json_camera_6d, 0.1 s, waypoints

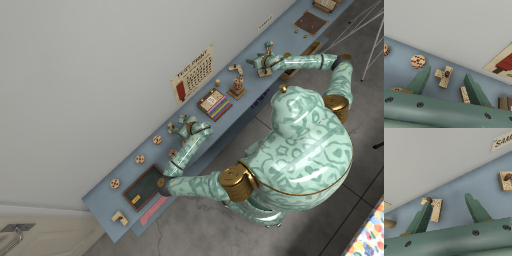R 356 -404 1281, -32 -40 86, 88 -46 11, 67. L -79 -17 1162, -63 -14 76, 54 -78 31, 67. Base. Camera 1182, -9 -38 -92
{"right": {"position": [0.356, -0.404, 1.281], "rotation": [-0.355, -0.793, -0.495, 0.879, -0.463, 0.111], "gripper": 0.067}, "left": {"position": [-0.079, -0.017, 1.162], "rotation": [-0.554, -0.609, -0.567, 0.545, -0.781, 0.306], "gripper": 0.067}, "base": [0.000, 0.000, 0.000]}

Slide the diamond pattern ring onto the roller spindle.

{"right": {"position": [0.356, -0.404, 1.280], "rotation": [-0.363, -0.788, -0.497, 0.873, -0.474, 0.113], "gripper": 0.067}, "left": {"position": [-0.142, 0.037, 1.152], "rotation": [-0.604, -0.503, -0.619, 0.351, -0.864, 0.360], "gripper": 0.067}, "base": [0.000, 0.000, 0.000]}
